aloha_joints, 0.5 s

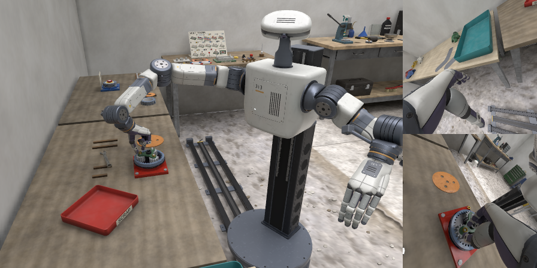R joints 100 39 -119 66 -63 109 16, 534 -348 91, 0 0 -100, -99 -13 0, 8, tips 15 31 124, 15 63 125, 6 43 74, -10 41 66, -21 39 59. L joints -16 65 46 122 72 -89 12, 409 473 188, 0 0 -100, -100 0 0, 96, tips 15 12 123, 21 -106 124, 4 -106 125, -13 -107 122, -28 -104 102. Torso joints 611. Base. Camera 1121 652 705, -62 -65 -44, -72 69 -1
[-0.285, 1.128, 0.801, 2.128, 1.258, -1.561, 0.217, 1.00, 0.015, 0.012, 0.123, 0.021, -0.106, 0.124, 0.004, -0.106, 0.125, -0.013, -0.107, 0.122, -0.028, -0.104, 0.102, 1.751, 0.673, -2.069, 1.157, -1.107, 1.906, 0.279, 0.08, 0.015, 0.031, 0.124, 0.015, 0.063, 0.125, 0.006, 0.043, 0.074, -0.010, 0.041, 0.066, -0.021, 0.039, 0.059, 0.611, 0.000, 0.000, 0.000]

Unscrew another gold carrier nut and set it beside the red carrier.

[-0.285, 1.128, 0.802, 2.129, 1.259, -1.562, 0.218, 1.00, 0.015, 0.012, 0.123, 0.021, -0.106, 0.124, 0.004, -0.106, 0.125, -0.013, -0.107, 0.122, -0.028, -0.104, 0.102, 1.736, 0.904, -2.010, 1.180, -0.750, 1.557, 1.171, 0.08, 0.015, 0.031, 0.124, 0.015, 0.063, 0.125, 0.006, 0.044, 0.073, -0.010, 0.041, 0.066, -0.021, 0.039, 0.059, 0.610, 0.000, 0.000, 0.000]
